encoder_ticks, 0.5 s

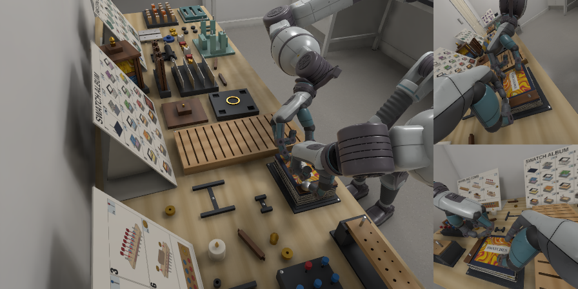R joints 89 28 -74 104 26 -55 107, 782 151 72, 13 70 -71, 98 -18 0, 23, tips 24 28 153, 23 88 154, 9 54 91. L joints 106 44 -78 69 114 -74 -71, 835 251 70, 1 0 -100, 0 100 0, 8, tips 25 -36 134, 27 -75 135, 9 -55 81. Torso joints 410. Base. Camera 1245 590 650, -33 -66 -67, -89 45 -1
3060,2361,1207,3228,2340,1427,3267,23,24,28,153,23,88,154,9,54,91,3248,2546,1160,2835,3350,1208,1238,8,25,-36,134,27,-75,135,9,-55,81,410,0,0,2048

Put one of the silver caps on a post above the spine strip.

3059,2360,1206,3225,2341,1427,3266,26,22,26,153,22,90,154,9,54,91,3244,2568,1160,2869,3332,1252,1313,9,25,-36,134,27,-76,135,9,-54,81,409,0,0,2048
